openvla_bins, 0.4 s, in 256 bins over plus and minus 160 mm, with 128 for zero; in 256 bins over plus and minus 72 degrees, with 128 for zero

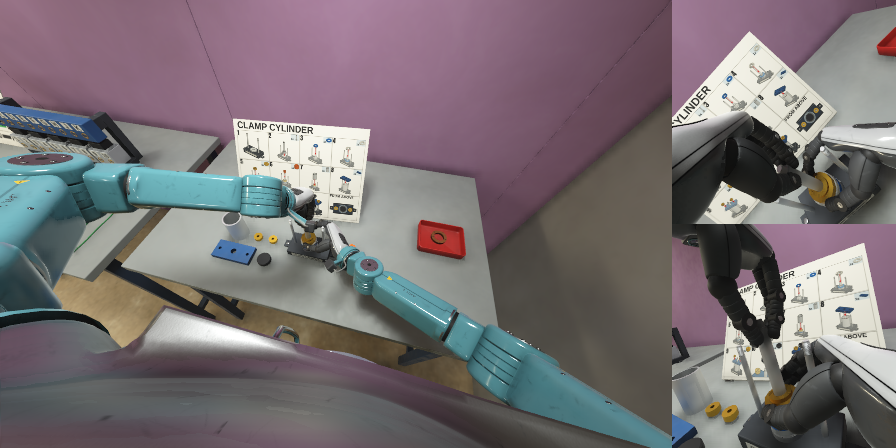R -81 41 660, -84 11 54, 15 -90 41, 31, tips 17 25 124, 21 65 124, 4 76 126. L -81 -10 597, 0 58 81, -30 78 -55, 6, tips 15 -35 124, 23 -54 124, 7 -59 126. Base. Head 14 54. Camera 634, 0 -58 -81

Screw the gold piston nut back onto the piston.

128 128 128 128 128 128 53 127 122 129 128 132 129 127 130 129 128 128 128 128 106 97 0 128 129 128 128 127 128 128 129 128 128 128 128 128 128
